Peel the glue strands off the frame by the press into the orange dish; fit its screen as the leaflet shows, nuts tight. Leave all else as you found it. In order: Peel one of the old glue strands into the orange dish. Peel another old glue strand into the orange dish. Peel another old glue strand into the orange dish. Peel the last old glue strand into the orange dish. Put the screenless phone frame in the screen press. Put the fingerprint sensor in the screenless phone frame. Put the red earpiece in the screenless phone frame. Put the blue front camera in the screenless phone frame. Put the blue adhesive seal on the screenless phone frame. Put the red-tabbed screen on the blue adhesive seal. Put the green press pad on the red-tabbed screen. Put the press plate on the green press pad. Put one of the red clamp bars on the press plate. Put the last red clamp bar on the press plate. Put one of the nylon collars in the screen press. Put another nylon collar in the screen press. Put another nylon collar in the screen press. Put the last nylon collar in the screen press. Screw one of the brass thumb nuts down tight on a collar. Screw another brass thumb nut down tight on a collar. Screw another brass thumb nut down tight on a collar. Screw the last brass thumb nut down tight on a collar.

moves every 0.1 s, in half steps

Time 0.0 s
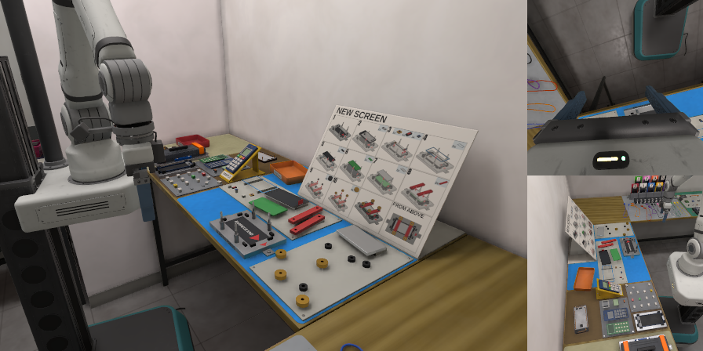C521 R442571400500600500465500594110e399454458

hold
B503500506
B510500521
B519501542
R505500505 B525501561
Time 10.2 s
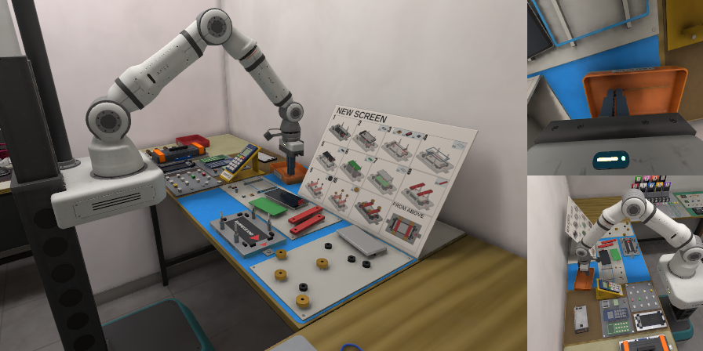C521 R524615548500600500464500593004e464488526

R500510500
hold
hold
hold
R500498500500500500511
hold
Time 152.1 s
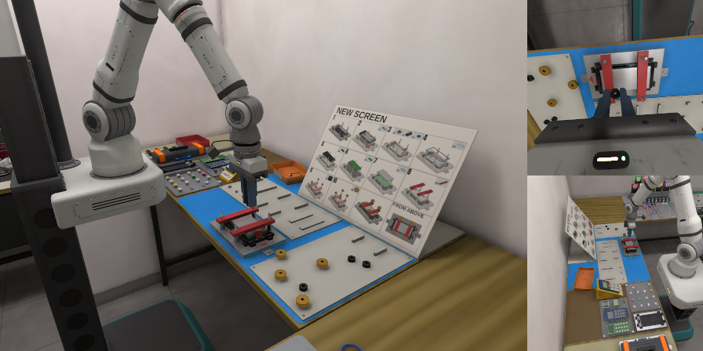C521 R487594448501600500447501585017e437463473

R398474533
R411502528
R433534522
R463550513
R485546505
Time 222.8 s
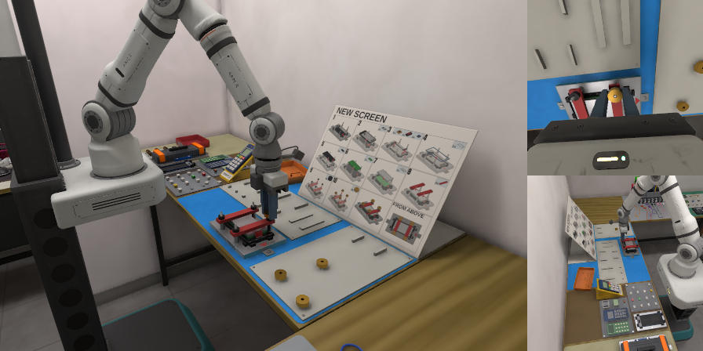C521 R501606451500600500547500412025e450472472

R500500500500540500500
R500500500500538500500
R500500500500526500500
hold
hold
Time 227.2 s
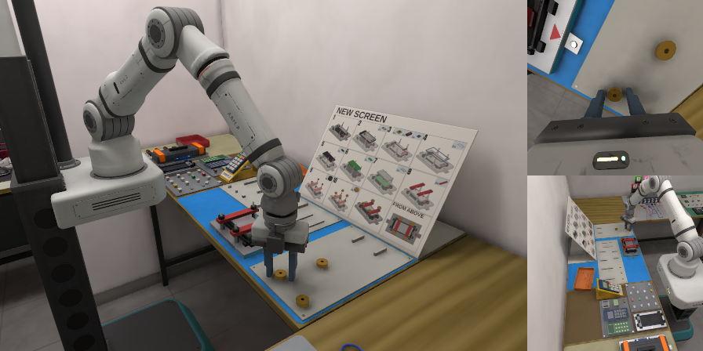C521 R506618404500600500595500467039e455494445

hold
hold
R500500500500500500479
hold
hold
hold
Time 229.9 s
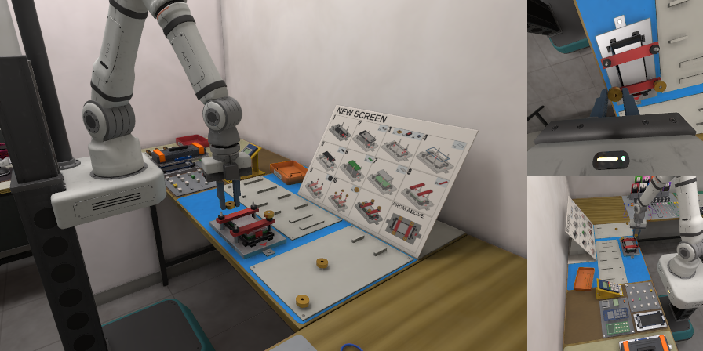C521 R475594446501600500592499539026e431460472

R456498561500468500500
R465520546500478500500
R481538527
R492542511
R500528502
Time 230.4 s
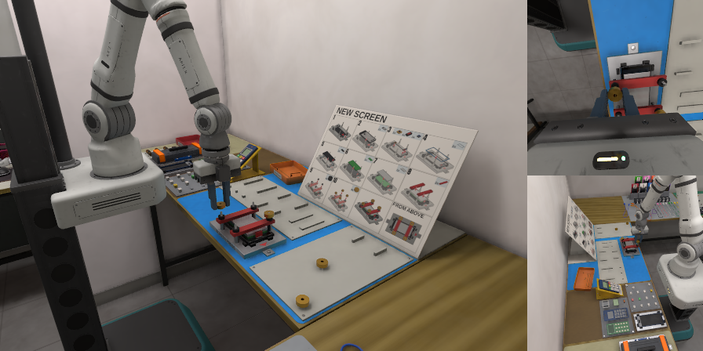C521 R469601454500600500586500551026e431459475

hold
R500500500500498500500
hold
R500500498500500500500
hold
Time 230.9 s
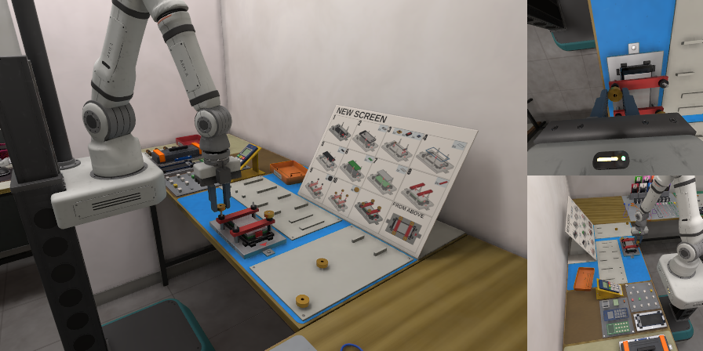C521 R469601454501600500586500551026e432460474

hold
R500504500
R500508500
R500512500
R500512500
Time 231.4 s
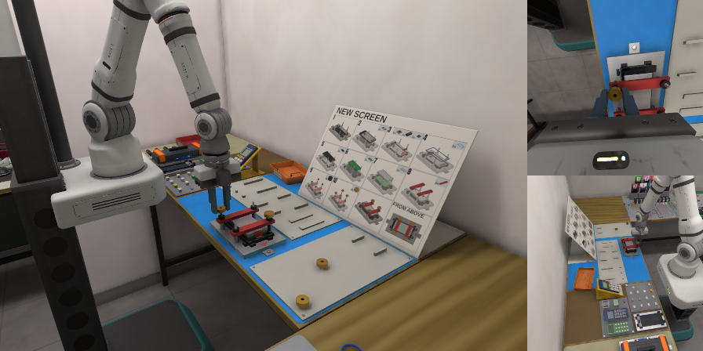C521 R469603454501600500586500551026e433460473

R500512500
R500510500
R500506500
R500500500
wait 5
R500500500500540500490
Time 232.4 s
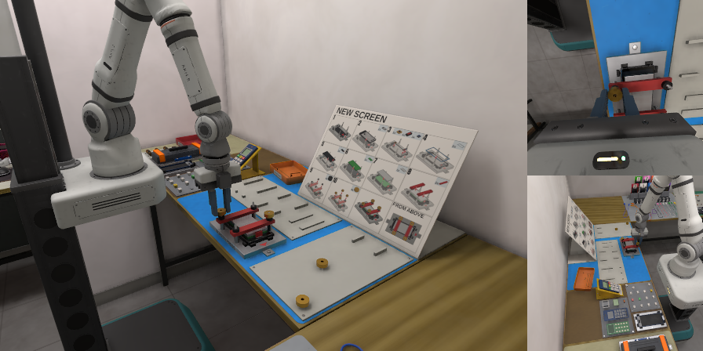C521 R469604454501600500586500551026e434461473

R500500500500582500500
R500500500500610500500
R500500500500616500500
R500500500500620500500
R500500500500622500500
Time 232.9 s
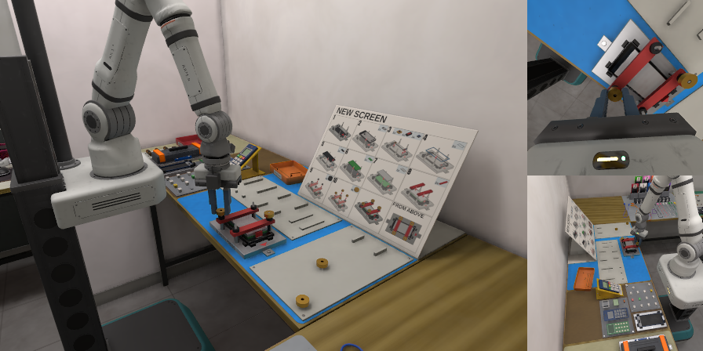C521 R469604454500600500595500468026e435461473

R500500500500622500500
R500500500500622500500
R500500500500622500500
R500500500500622500500
R500500500500616500500
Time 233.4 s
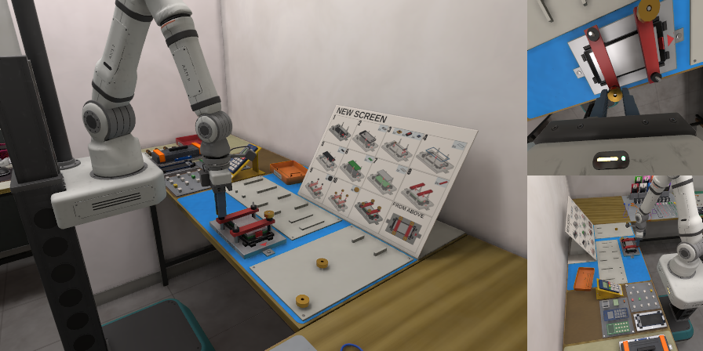C521 R469604454500600500520500402026e435461473

R500500500500604500510
R500500500500566500506
R500500500500528500500
hold
hold
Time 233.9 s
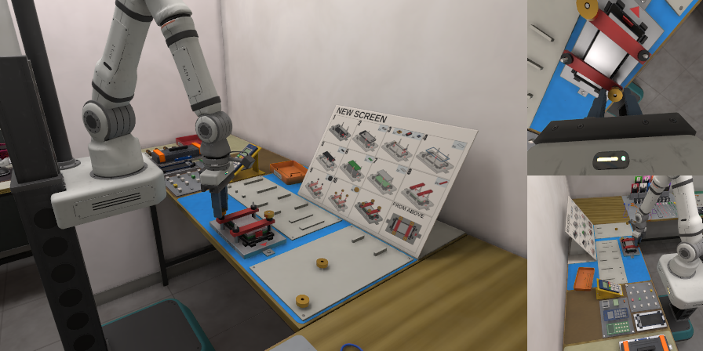C521 R469605454500600500471500404032e435462473

hold
R500500500500454498500
R500500500500408498500
R500500500500380500500
R500500500500378500500
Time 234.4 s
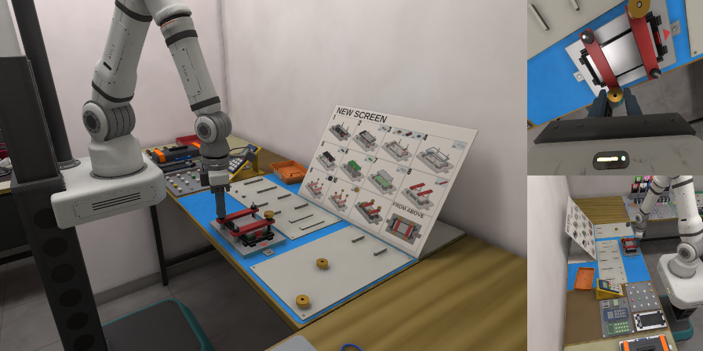C521 R469605454501600500531500405032e435461473

R500500500500378500500
R500500500500378500500
R500498500500378500500
R500500500500378500500
R500500500500378500500
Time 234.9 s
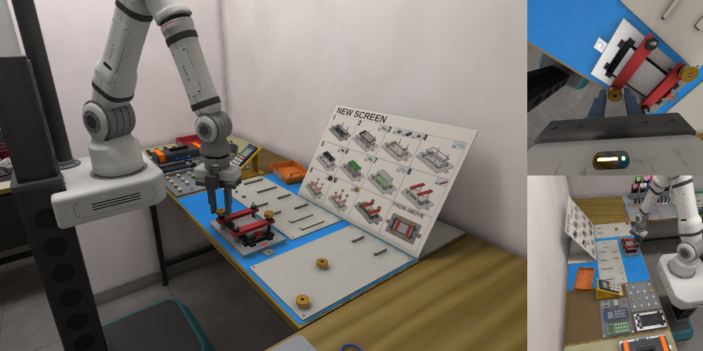C521 R469605454500600500598500479032e435461473

R500500500500378500500
R500498500500378500500
R500498500500378498500
R500500500500378500500
R500500500500378500500
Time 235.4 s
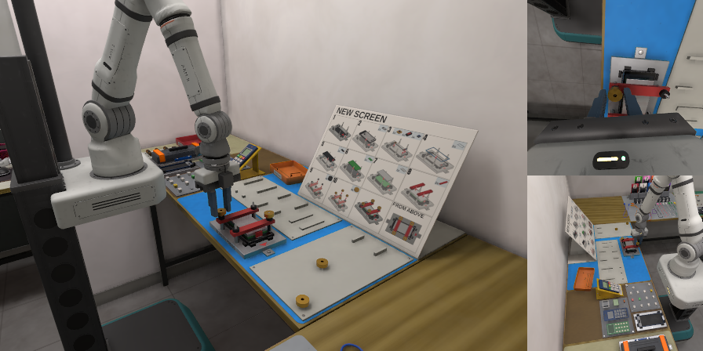C521 R469605454500600500567500574032e434461473

R500500500500378500500
R500500500500378500500
R500500500498378500500
R500500500500378500500
R500500500500378500500
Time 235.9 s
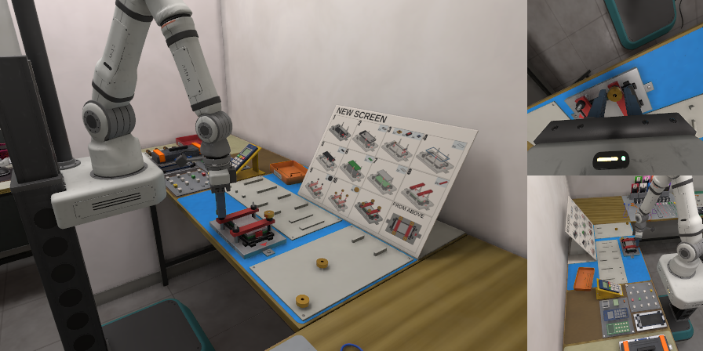C521 R470605454500600500469500595032e435461473

R500500500500378500500
R500500500500378498500
R500500500500378498500
R500500500500378500500
R500500500498378500500
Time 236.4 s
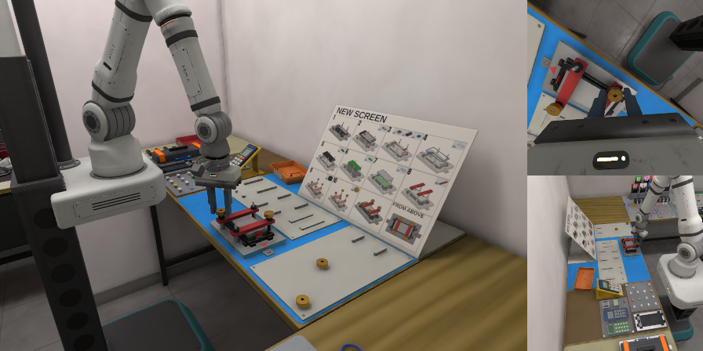C521 R470605454500600500402500521032e435462472

R500498500498378500500
R500498500500378500500
R500500500500378500500
R500500500500386500500
R500500500500426500500
